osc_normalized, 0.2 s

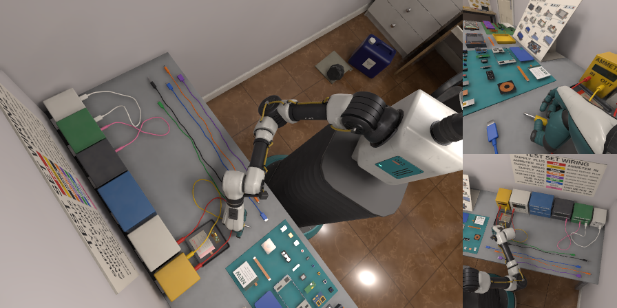R 399 -257 20, -13 41 -90, 96 29 0, 8, tips 18 31 105, 18 64 107, 6 43 73, -10 40 65, -22 40 59. Base. Camera 591 -435 1118, -35 0 -94, -51 84 18

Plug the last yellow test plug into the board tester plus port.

[-0.034, 0.078, -0.044, 0.001, 0.001, 0.020, 0.91, 0.000, 0.000, 0.000, 0.000, -0.013, -0.003, 0.000, 0.000, 0.000, 0.000, 0.000, 0.000, 0.000, 0.000, 0.000, 0.000, 0.000, 0.000]
